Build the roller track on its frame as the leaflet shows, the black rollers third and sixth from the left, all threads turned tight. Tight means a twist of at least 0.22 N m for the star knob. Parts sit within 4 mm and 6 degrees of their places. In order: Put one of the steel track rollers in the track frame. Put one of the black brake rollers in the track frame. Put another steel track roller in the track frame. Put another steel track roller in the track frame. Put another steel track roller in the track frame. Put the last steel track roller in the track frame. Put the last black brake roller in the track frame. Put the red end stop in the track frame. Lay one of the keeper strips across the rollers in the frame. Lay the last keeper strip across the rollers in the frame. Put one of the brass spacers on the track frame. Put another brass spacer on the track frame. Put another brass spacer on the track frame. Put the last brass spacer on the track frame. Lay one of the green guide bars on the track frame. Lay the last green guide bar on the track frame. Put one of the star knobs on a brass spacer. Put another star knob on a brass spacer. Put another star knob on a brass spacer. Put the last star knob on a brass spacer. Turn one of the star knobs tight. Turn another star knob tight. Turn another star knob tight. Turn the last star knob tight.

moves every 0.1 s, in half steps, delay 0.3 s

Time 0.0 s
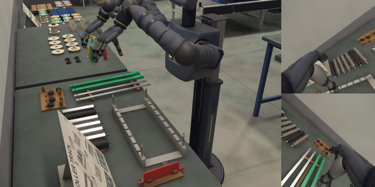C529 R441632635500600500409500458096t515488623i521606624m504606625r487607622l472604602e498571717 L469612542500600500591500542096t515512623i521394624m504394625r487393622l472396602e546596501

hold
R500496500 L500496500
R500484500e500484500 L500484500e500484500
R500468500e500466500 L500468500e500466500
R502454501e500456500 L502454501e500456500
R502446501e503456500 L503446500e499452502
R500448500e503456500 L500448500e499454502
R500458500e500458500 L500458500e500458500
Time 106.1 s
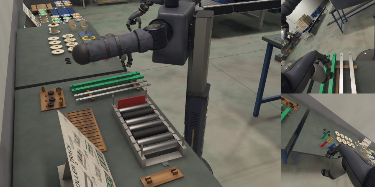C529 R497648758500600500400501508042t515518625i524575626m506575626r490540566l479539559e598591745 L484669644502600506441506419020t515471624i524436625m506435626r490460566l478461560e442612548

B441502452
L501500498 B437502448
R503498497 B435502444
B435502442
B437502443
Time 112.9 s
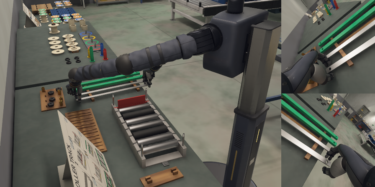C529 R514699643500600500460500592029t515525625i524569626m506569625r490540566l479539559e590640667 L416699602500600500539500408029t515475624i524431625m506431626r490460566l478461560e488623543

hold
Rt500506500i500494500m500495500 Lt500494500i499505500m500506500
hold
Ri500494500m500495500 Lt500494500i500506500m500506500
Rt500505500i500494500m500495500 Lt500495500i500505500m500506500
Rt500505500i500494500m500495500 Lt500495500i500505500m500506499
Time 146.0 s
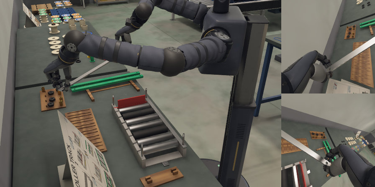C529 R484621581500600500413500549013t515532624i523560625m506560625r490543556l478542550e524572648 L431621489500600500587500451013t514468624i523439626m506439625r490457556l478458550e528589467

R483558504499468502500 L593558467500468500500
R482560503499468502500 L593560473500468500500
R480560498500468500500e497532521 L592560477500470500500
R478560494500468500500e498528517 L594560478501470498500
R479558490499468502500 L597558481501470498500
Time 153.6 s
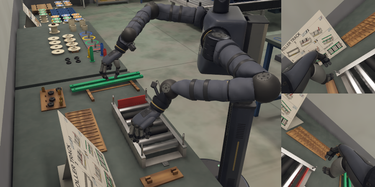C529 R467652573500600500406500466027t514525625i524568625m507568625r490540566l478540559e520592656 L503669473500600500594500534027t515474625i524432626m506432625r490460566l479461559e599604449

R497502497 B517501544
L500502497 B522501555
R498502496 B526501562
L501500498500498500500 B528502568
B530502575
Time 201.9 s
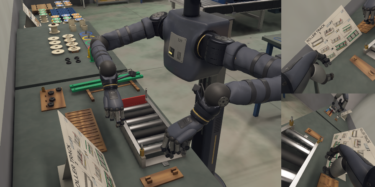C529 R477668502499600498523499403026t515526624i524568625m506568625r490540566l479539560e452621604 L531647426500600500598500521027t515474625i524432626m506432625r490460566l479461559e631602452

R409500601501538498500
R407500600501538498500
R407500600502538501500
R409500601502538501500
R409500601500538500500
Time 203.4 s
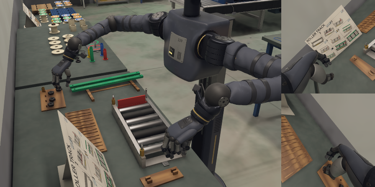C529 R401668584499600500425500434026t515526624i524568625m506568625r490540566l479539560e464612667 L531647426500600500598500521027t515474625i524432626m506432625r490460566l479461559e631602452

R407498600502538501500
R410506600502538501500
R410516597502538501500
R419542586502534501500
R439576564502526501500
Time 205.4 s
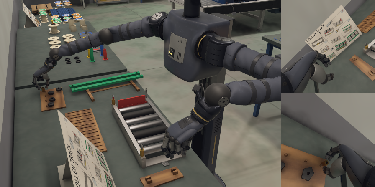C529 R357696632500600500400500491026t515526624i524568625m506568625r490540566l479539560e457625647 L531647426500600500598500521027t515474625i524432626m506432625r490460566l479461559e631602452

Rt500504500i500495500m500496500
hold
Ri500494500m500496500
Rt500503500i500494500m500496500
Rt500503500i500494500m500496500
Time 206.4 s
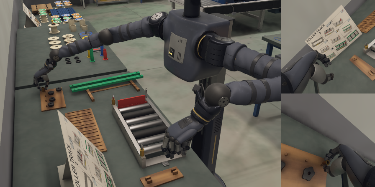C529 R357697632500600500400500491013t515531624i524558626m506561625r490540566l479539560e457625647 L531647426500600500598500521027t515474625i524432626m506432625r490460566l479461559e631602452

Rt501507499i499497500r500500497
Rt500505499l501500497
R500484500i500497499r500500497e499484507 L500490500
R500458500t500505499i500496499m500498500l501501498 L500474500
R499420502m500498499r500501497l500500498 L500454500
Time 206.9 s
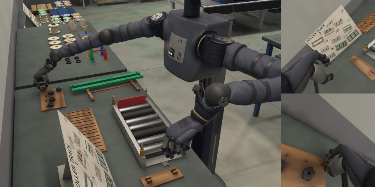C529 R357697632500600500400500491012t515532624i524558625m506560625r490540564l478539558e457625647 L531647426500600500598500521027t515474625i524432626m506432625r490460566l479461559e631602452

R500386500t500506499i499496499m500497499l500500498 L502434501
R500364500t501507498m500496498r500501498l500500498 L502422501
R501360498i499496499r500501498l500501498 L501420498
R501378498t501508498i499495499 L501430498
R501408498t501509498i499495498r499501498l500501498e501462508 L500446500
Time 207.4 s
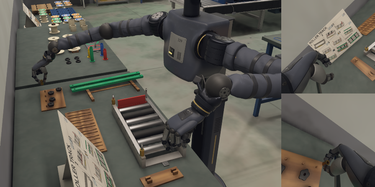C529 R357681632500600500400500491011t515532624i524557626m506560625r490541560l479540555e458617654 L531638426500600500598500521027t515474625i524432626m506432625r490460566l479461560e630602451

R500444500t501507498m500497499e496472502 L498468499
Rt501506498i499496498 L497486500
R500496500
Ri499497499r500500501l500500501
hold
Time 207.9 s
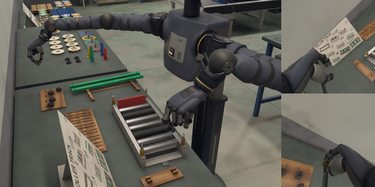C529 R357652632500600500400500491011t515532624i524556625m507560625r490542557l478541552e458606658 L531621425500600500598500522027t515474625i524432626m506432625r490460566l479461560e626601448

R500500500
hold
L501502498
hold
hold
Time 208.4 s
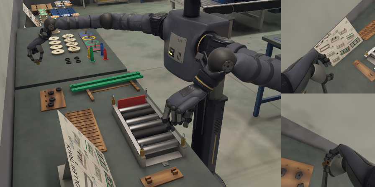C529 R357652632500600500400500491011t515532624i524557625m507559625r490542558l478541553e458606658 L531621426500600500598500521027t515474625i524432626m506432625r490460566l479461560e626601448

hold
B500500498
B500500492
B500500482
B500500472
R500500506 B500500463
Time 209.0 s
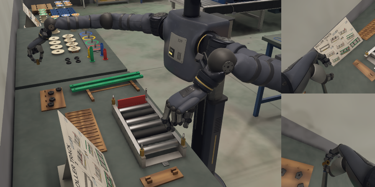C529 R358652633500600500400500492011t515532624i524557625m507559625r490542558l478541553e458606658 L530621425500600500598500521027t515474625i524432626m506432625r490460566l479461559e626601448

L497498503 B500500455
R502500504 B500500447
R502500501500502500500 L499500502 B500500440
B500500434
R500500503 B500500429
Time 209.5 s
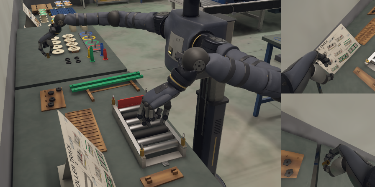C529 R369652665500600500400500507011t515532624i524557625m507559625r490542558l478541553e473606675 L508621434500600500600500506027t515474625i524432626m506432625r490460566l479461560e606601441

B500500425
B500500422
B499500420
R503498500 L500500500 B499500419
R503498500 B500500419
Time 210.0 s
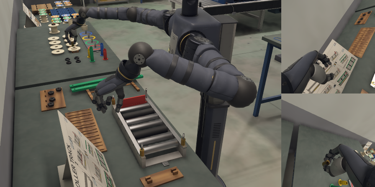C529 R396653712500600500405500531011t515532624i524557625m507559625r490542558l478541553e496606694 L475622453500600500598500482027t515474625i524432626m506432625r490460566l479461560e576601437

B500500419
B500500422
B500500426
B500500430
B500500435
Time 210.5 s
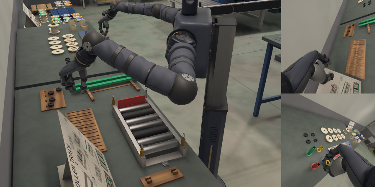C529 R445653758500600500419500559011t515532624i524557625m507559625r490542558l478541553e535606711 L442622488500600500588500453027t515474625i524432626m506432625r490460566l479461559e534601442

B500500442
R498498499 L501500498 B500500450
R497498497 B500500457
R497498497 L500500497 B500500465
B499500474
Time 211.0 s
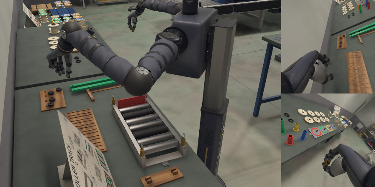C529 R494653784500600500436500577011t515532624i524557625m507559625r490542558l478541553e570606716 L425622523500600500574500433027t515474625i524432626m506432625r490460566l479461560e501601456

L501500496 B499500484
R497498497
hold
L498500499
hold
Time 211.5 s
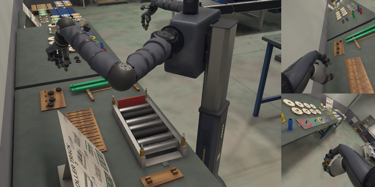C529 R515653790500600500444500583011t515532624i524557625m507559625r490542558l478541553e587606715 L421621537500600500567500426027t515474625i524432626m506432625r490460566l479461560e488601465

hold
hold
R500500476500488500500
R498502445500474500500
R498504411500458500500
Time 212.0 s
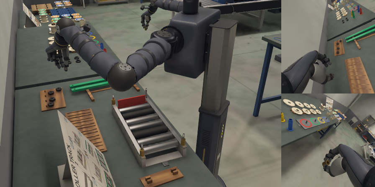C529 R514652790500600500444500583011t515532624i524557625m507559625r490542558l478541553e587606715 L421621537500600500567500426027t515474625i524432626m506432625r490460566l479461560e488601465

R499506385500444500500t501507498i499495498
R498508368499436502500t501508498r500501499l501500499
R498508363497432500500r500501498
R495508360498432499500t501509498l500501498
R495508360498432499500
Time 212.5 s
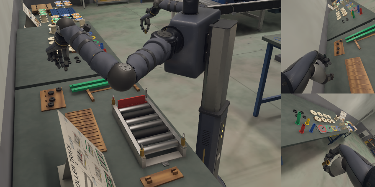C529 R514654769500600501419499558011t515532624i524556625m507559625r490542558l478541553e600606714 L421621537500600500567500426027t515474625i524432626m506432625r490460566l479461560e488601465

R496508361497432500500m499496499
R496508361497432500500e514496496
R498510360497430500500e503494500
R496508361497430500500
R495508360498432499500
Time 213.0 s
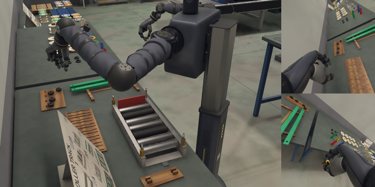C529 R513656732500600501400500499010t515532624i524556625m506559625r490543556l478542551e613606711 L420621537500600500567500426027t515474625i524432626m506432625r490460566l479461559e488601465

R495508360498432499500
R495508360498432499500
R495508360498432499500
R495508360498432499500
R496508361498432499500e413522509
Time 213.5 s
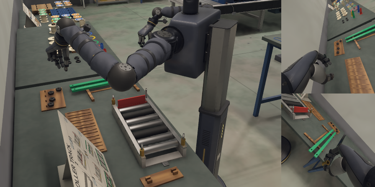C529 R512658694500600501420501439010t515532624i524556625m506559625r490543556l478542551e610607712 L420621537500600500567500426027t515474625i524432626m506432625r490460566l479461560e488601465

R495508363498432499500e398524504
R495508363497432500500e386526496
R496508361497434500500e373526484
R498508363498434499500e362528469
R498508363500434500500e354528452
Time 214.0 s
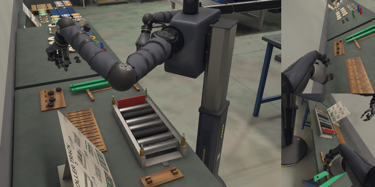C529 R511661656500600501473501404010t515532624i524556625m506559625r490543556l478542551e588613714 L421621537500600500567500426027t515474625i524432626m506432625r490460566l479461560e488601465

R495508363500434500500e350522435
R495506363500434500500e350518414
R495506363498434499500e360514399
R499506371497438500500
R498508387499446502500
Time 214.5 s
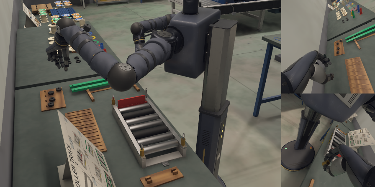C529 R510663619500600501535501406010t515532624i524556625m506559625r490543556l478542551e551620704 L420622537500600500567500426027t515474625i524432626m506432625r490460566l479461560e488601465

R500514421499462502500
R501520456500478500500
R502516486
hold
hold
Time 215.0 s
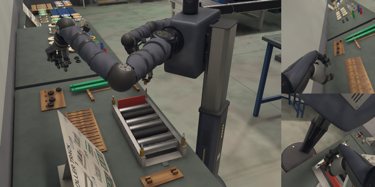C529 R510666590500600501574500433010t515533624i524556625m506559625r490543556l478542551e521624676 L420622536500600500567500426027t515474625i524432626m506432625r490460566l479461560e488601465

R500498500
hold
hold
R503510497496500502500
R504518495494500500500
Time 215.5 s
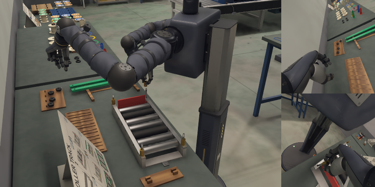C529 R510668589500600501576500434010t515533624i524556625m506559625r490543556l478542551e520625674 L420621537500600500567500426027t515474625i524432626m506432625r490460566l479461559e488601465

R504520498
R503516500
R500510500499500502500
hold
hold
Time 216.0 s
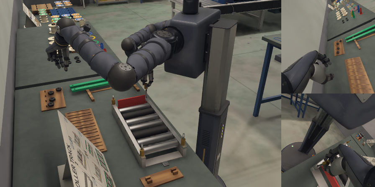C529 R511671588500600498576499434010t515533624i524556625m506559625r490543556l478542551e521627674 L420621537500600500567500426027t515474625i524432626m506432625r490460566l479461560e488601465

Rt500508498r500501499
R500502500
R502514501
R502528501
R502542501e504512498
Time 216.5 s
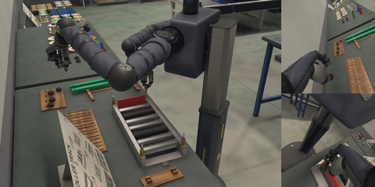C529 R511672588499600498576499434010t515532624i524556625m506559626r490543556l478542551e521628674 L420621537500600500567500426027t515474625i524432626m506432625r490460566l479461560e488601465

R502550501e505516497
R500544500t501507498i499496499
R501530498t501505499m500497499r500499501l501499501
R500516500r500499502
Rl501499502
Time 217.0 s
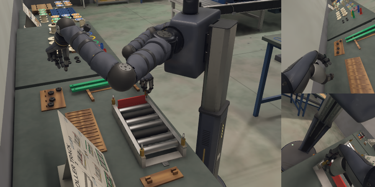C529 R511682588500600498575499434010t514532624i524556625m506559625r490543556l478542551e523631674 L420621537500600500567500426027t515474625i524432626m506432625r490460566l479461560e488601465

Rt500506498i499497499
hold
Rt500505499i500498499m500498499
Rt500502500i500499500m500499500
Rt500499500i500501500m500501500
Rt500498500i500502500m500502500
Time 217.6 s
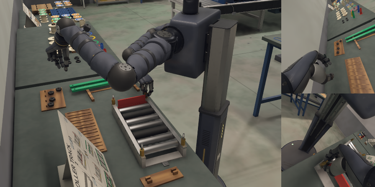C529 R511685588500600498576499434011t514532624i524556625m506559625r490542558l479541553e524633673 L420621537500600500567500426027t515474625i524432626m506432625r490460566l479461559e488601465

Rt500496500i500503500m500504500
Rt500495500i500504500m500505500
Ri500508500m500506500r500498503l500500502
Rt501499500r500498504
Rr500499503l501497503
Rr500500502l501498503
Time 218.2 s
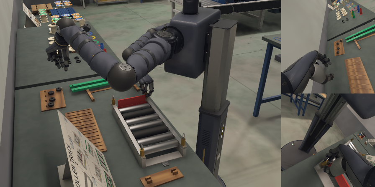C529 R511685588500600498575499434019t514527625i524560625m506563626r490542558l479541553e524633673 L420621537500600500567500426027t515474625i524432626m506432625r490460566l479461560e488601465

Rm501500500r500500502l501499503
Rr500500502l500500502
Rr500500502l500500502
Rr500500502
Rr500500502
R500496500t500497500i500504500m500504500l500500501 L499502504t500503500i500497500m500497500
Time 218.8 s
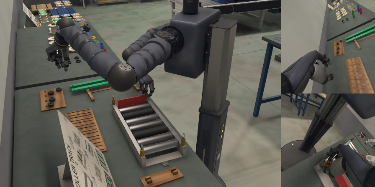C529 R511685588500600498576499434025t515526625i524566625m507567626r490541564l479539558e524633673 L420621537500600500567500426027t515474625i524432626m506432625r490460566l479461559e488601465

R500474500t500495500i500506500m500505500 L496510526500502500500t500504500i500496500m500496500
R502448501 L492522552500504500500
R499430510500508500500 L483538583500508500500
R494428522500518500500 L479550609500510500500
R489452543501540498500 L477554623500512500500
R484482563500560497500e558484580 L477556626500512500500
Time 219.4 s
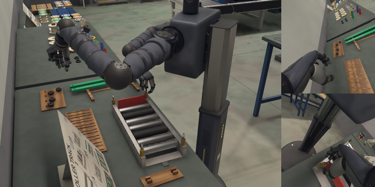C529 R511677588499600498575499434035t515522625i524572625m507572626r490541566l478539560e523631674 L419625544500600500565500424034t515478625i524429626m506428625r490460566l479461559e485600467

R482496575498570499500 L477556626500512503500
R482500578500572500500 L477554626500512503500e429504584
R484500576500574500500 L476554625502510501500e433502595
R482500575500574500500 L474556624502510501500
R481500574500574500500 L476556622502512501500
